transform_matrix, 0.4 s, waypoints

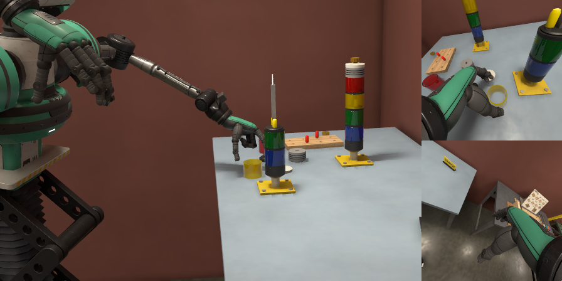R 379 -400 426, 0 0 -100, 100 0 0, 96, tips 15 -12 123, 21 106 124, 4 106 125, -13 107 122, -28 104 102. L 507 457 66, 23 -40 -88, -86 -51 0, 79, tips 15 0 125, 23 -94 126, 7 -94 125, -10 -40 67, -22 -39 60. Base. Camera 790 -1177 580, -23 93 -27, 97 23 -6
right matrix: -0.002 1.000 0.000 0.379 1.000 0.002 0.005 -0.400 0.005 0.000 -1.000 0.426; gripper: 0.096; thumb: 0.015 -0.012 0.123; index: 0.021 0.106 0.124; middle: 0.004 0.106 0.125; ring: -0.013 0.107 0.122; little: -0.028 0.104 0.102
left matrix: 0.450 -0.862 0.234 0.507 -0.762 -0.508 -0.403 0.457 0.466 0.003 -0.885 0.066; gripper: 0.079; thumb: 0.015 0.000 0.125; index: 0.023 -0.094 0.126; middle: 0.007 -0.094 0.125; ring: -0.010 -0.040 0.067; little: -0.022 -0.039 0.060
base: 0.000 0.000 0.000

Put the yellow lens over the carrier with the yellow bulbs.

left matrix: 0.457 -0.857 0.238 0.510 -0.758 -0.515 -0.399 0.454 0.465 0.002 -0.885 0.039; gripper: 0.067; thumb: 0.015 -0.007 0.125; index: 0.023 -0.086 0.126; middle: 0.007 -0.084 0.125; ring: -0.010 -0.041 0.066; little: -0.021 -0.039 0.059
